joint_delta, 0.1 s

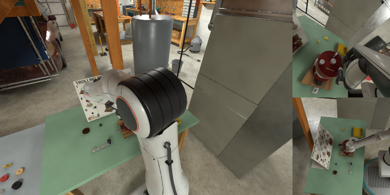R joints -6 8 114 -65 93 98, 495 -97 138, -2 -4 -100, -26 -96 4, 7, tips 24 46 154, 25 87 157, 9 63 99, -14 58 87, -31 57 79. Torso joints 444. Base. Camera 12 109 722, 64 -43 -63, -56 -83 0

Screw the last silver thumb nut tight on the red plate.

R498397618484299414499t500500500i500500500m500500503r500501505l501499505 B500500500
